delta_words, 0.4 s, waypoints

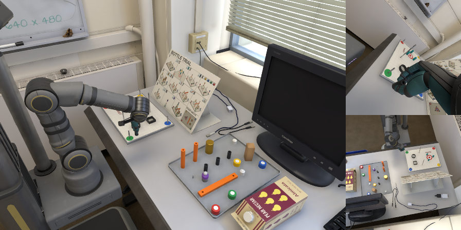R -165 698 834, 0 100 0, -31 0 95, 8, tips 14 28 105, 20 50 105, 5 48 106. Base. Camera 1541, -1 60 80, 100 1 0

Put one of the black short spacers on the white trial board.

R left 44 down 8 away 49 ccw 14 close 8t499508498i499497499m500496498 B500500500
